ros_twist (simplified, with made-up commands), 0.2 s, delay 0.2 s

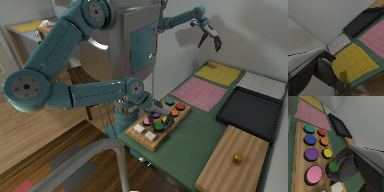R 347 -210 44, 0 0 -100, 83 56 0, 35, tips 15 20 124, 21 70 126, 4 70 125. L 333 460 144, 0 0 -100, -100 0 0, 96, tips 15 12 123, 21 -106 124, 4 -106 125. Base. Camera 554 -647 552, -43 67 -60, 84 54 -1

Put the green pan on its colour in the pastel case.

right_twist: {linear: {x: 0.000, y: 0.000, z: -0.015}, angular: {x: 0.00, y: 0.00, z: 0.00}}
right_gripper: {position: 0.020}
right_thumb: {thumb_x: 0.000, thumb_y: 0.000, thumb_z: 0.000}
right_index: {index_x: 0.000, index_y: 0.000, index_z: 0.000}
right_middle: {middle_x: 0.000, middle_y: 0.000, middle_z: 0.000}
left_twist: {linear: {x: 0.000, y: 0.000, z: 0.000}, angular: {x: 0.00, y: 0.00, z: 0.00}}
left_gripper: {position: 0.096}
left_thumb: {thumb_x: 0.000, thumb_y: 0.000, thumb_z: 0.000}
left_index: {index_x: 0.000, index_y: 0.000, index_z: 0.000}
left_middle: {middle_x: 0.000, middle_y: 0.000, middle_z: 0.000}
cmd_vel: {linear: {x: 0.000, y: 0.000}, angular: {z: 0.00}}
